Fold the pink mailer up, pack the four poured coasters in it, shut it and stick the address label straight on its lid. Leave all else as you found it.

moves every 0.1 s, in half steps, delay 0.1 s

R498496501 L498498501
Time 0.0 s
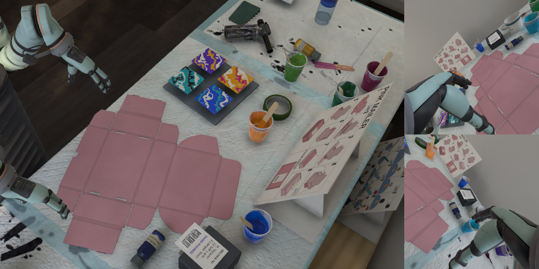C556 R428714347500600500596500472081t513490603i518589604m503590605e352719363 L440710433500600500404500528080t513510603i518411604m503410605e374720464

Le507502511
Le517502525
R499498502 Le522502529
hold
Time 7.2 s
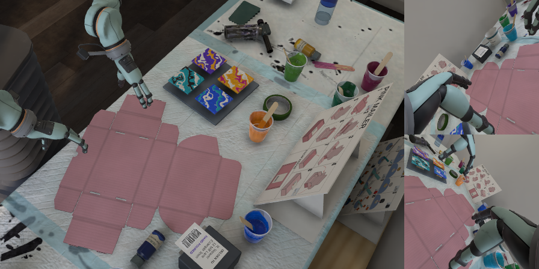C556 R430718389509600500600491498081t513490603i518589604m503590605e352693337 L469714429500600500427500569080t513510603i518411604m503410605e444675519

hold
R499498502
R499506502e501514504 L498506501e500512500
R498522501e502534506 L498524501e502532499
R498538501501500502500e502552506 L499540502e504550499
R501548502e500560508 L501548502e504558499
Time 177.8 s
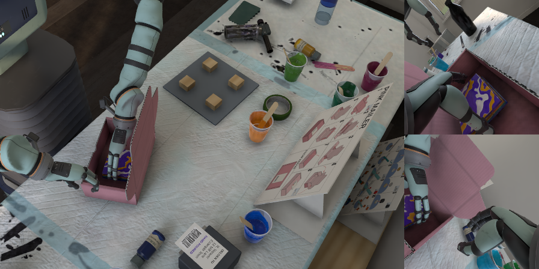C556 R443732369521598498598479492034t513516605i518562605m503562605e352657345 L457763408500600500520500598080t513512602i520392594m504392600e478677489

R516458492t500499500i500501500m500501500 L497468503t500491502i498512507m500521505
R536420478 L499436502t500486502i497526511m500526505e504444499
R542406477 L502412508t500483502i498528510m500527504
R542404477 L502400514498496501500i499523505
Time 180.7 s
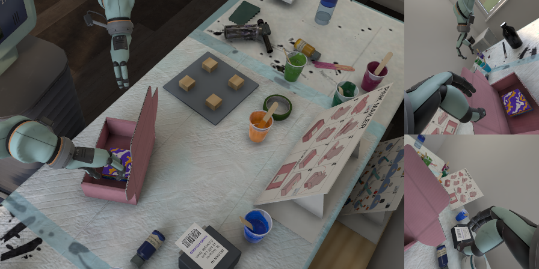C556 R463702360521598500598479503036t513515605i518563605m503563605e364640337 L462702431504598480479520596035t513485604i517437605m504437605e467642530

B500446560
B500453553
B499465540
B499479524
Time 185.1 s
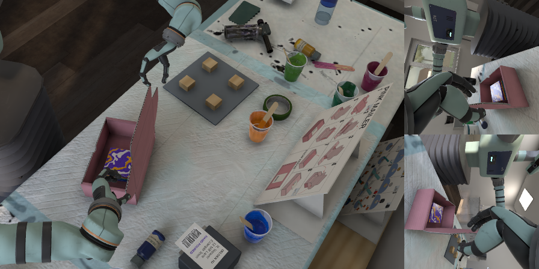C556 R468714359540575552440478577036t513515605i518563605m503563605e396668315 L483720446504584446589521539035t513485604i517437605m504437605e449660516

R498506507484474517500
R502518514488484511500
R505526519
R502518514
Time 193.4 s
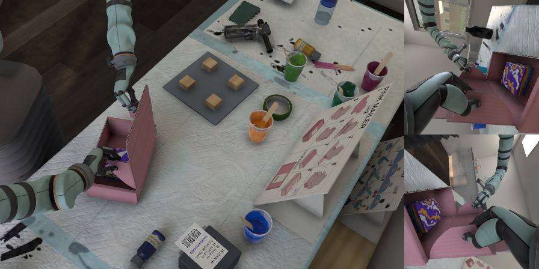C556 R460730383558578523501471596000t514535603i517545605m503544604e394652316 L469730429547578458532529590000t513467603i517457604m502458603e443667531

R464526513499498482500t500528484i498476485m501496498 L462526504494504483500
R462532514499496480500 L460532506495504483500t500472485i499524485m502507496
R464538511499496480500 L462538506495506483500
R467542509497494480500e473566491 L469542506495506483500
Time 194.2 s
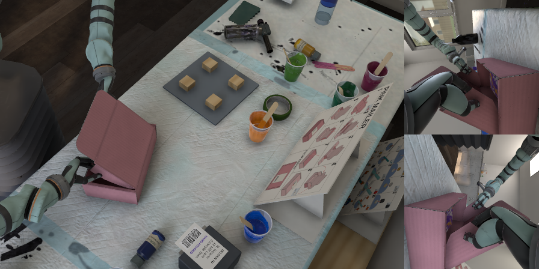C556 R447745385576561521491477597000t512536603i518545605m503545604e379678308 L456745432564560453543523588000t511467603i517457605m502458603e434692540

R495514505499496496500t502526485e507508502 L496516501
Re509502502 L498508499500504500500
Lt501473486i499525484m503507497
hold
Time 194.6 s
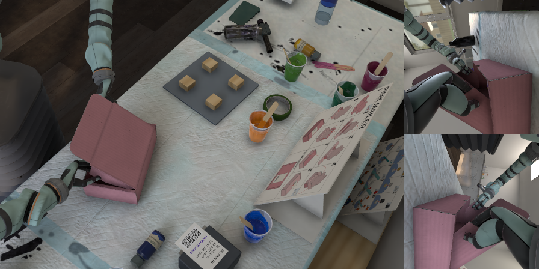C556 R446747385578559522489478597000t512536603i518545605m503545604e378682308 L455747433565558452545522587000t511467603i517457605m502458603e431696541

hold
Lt500481491i499519489m499504498
Lt500494498i500506498m498501499
Rt502526486i497474484 Lt500501500i500499500m498500500
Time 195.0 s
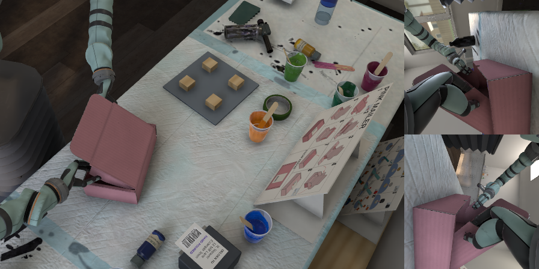C556 R446747385578559522489478597000t512536603i518545605m504545604e378682308 L455747433565558452545522587000t511467603i517457605m505458604e431697541

Lt500501500i500499500m500499500
Lt500501500i500498500m500498500
Lt500501500i500498500m500497500
R501498504500498500500 Lt501506500i500492499m499491500
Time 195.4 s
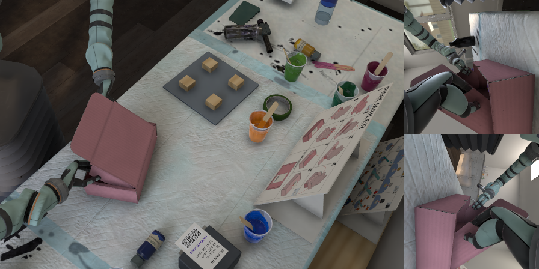C556 R446747385578559522489478597000t512536603i518545605m503545604e378682308 L455747433565559451545522586002t511470603i517454605m504456604e431696541

Lt501514501i500486500m500486501
Lt502519501i500484500m500486501
Lt502518500m500487501
Lt502514499
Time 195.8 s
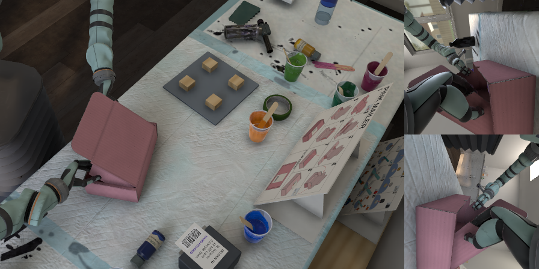C556 R446747385578559523488478597000t511536603i518545605m503546604e378681308 L455748432564559451546522586031t512485604i517440605m504442605e431696540

Lt502508499
Rt504525486i497475483 Lt501502500
Lt499493501
Lt499491501
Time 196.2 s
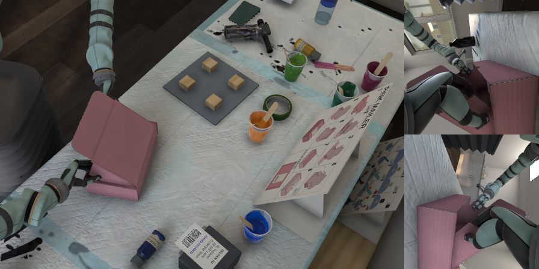C556 R446747385578559523488478597000t511536602i518544605m503546604e378681308 L455748432564559451546522586045t514495603i517437605m503436605e431696540

Lt499492501
Lt499493500
Lt499494500e505492497
Rt505525487i497474483 Lt499494500e513484493
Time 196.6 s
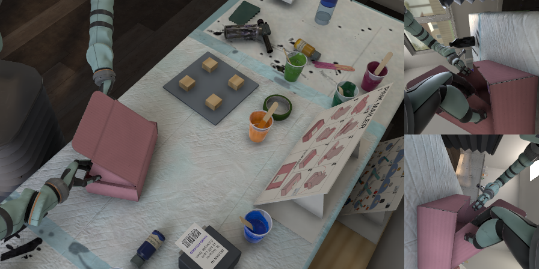C556 R446747385578559523488478597000t511536602i518544605m503546604e378681308 L455748433564559451546522586038t513488605i517437605m503436605e431696540

Le514480492
L491490506t500495499
L481480515
L473470532
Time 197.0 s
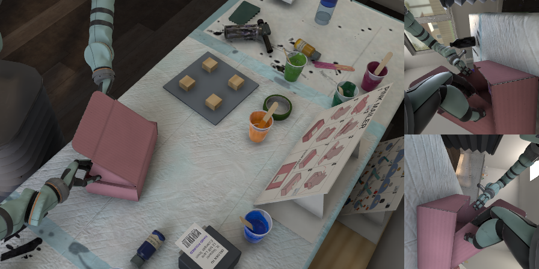C556 R446747385578559523488478597000t511536603i518544605m503546604e378681308 L454747433564559451546522586035t513484604i517437605m503436605e433693540

L471460547
L486462564t500500501
L506472573t500502500
L498494542494492502500
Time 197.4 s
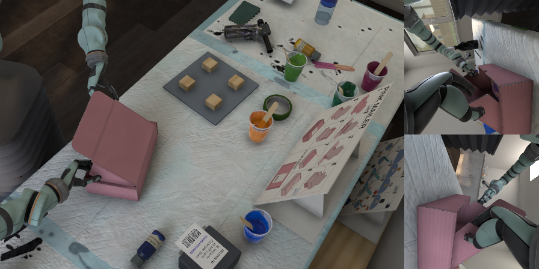C556 R446747385578559523488478597000t511536603i518544605m503546604e379681308 L450739445564559451546522586033t513482604i517437605m503436605e427686549

L473516491486480504500t500502500e487546497
R500500500t506525487 L456526460481474507500e502572475
L451526453479472507500
L451520455479474507500
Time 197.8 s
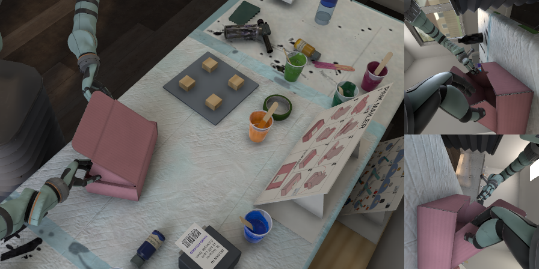C556 R446747385578559523488478597000t512536603i518544605m503546604e379681308 L445743442569557455531533589035t513485604i517437605m503436605e422694551

L452514459479474507500
L454510458477474508500
L458504459477476508500e454586458
Ri497473482 L465498461477476508500
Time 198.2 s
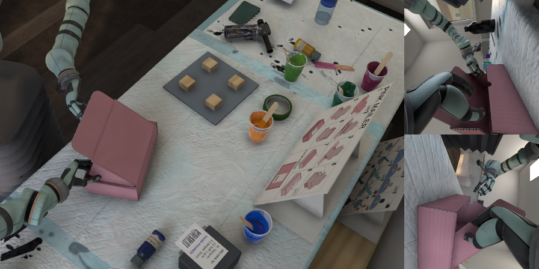C556 R446747385578559523488478597000t512536603i518544605m503546604e379681308 L435746433574554460511549587035t513485604i517437605m503436605e414716544

L468494463477476508500
L472490464475478508500
L476486465475478508500
L481480468475478508500
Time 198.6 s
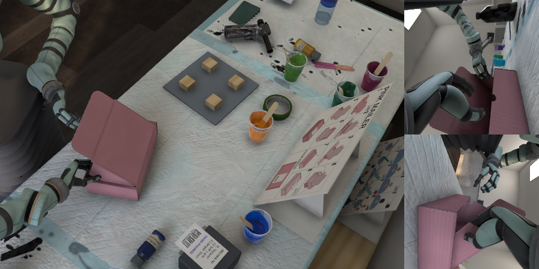C556 R446747385578559523488478597000t512536603i518544605m503546604e379681308 L429745424577552464493564577035t513485604i517437605m503436605e402732534

L484476469475478507500
L488472470475478507500e455534446
L493470473475478507500
Rt507524487i497473481 L495466474475480507500
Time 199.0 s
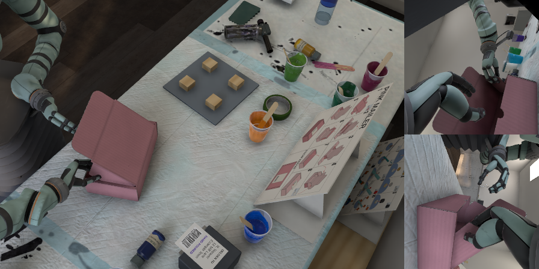C556 R446747385578559523488478597000t512536603i518544605m503546604e379681308 L426740417580550468477576561035t513485604i517437605m503436605e391741522

L498462476475480507500
L501460479473478507500
L501458481472478505500e475512442
L504454483474480505500e485508442
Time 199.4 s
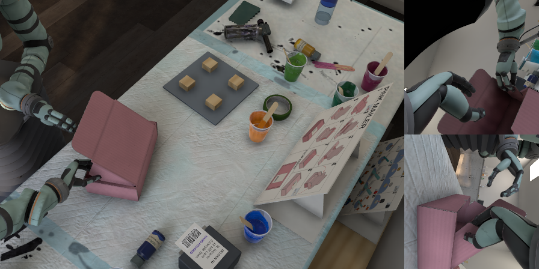C556 R446747385578559523488478597000t512536603i518544605m503546604e379681308 L427732412583548471464585539035t513485604i517437605m503436605e381746509

L506452484474480505500e477506442
L507450488474480503500e472504439
L505450488474480503500e472500439
L502464493480486503500e482498455
